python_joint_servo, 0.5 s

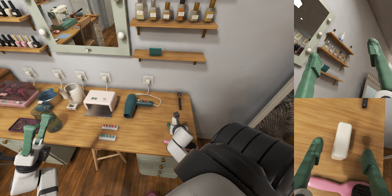R joints -23 9 106 -25 -54 55, 309 -427 91, 48 -50 -72, -72 -70 0, 70. L joints 20 -1 63 -39 75 -67, 494 82 398, 28 -64 72, -80 26 54, 86. Torso joints 855. Camera 112 -50 744, 53 -43 -73, -63 -78 0
right.servo_j([-0.398, 0.165, 1.849, -0.431, -0.938, 0.960])
right.gripper.move(0.070)
left.servo_j([0.357, -0.026, 1.097, -0.675, 1.314, -1.161])
left.gripper.move(0.086)
torso.move(0.855)

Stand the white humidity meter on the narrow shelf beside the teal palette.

right.servo_j([-0.302, 0.222, 1.579, -0.454, -0.787, 1.080])
left.servo_j([0.358, -0.026, 1.095, -0.675, 1.315, -1.162])
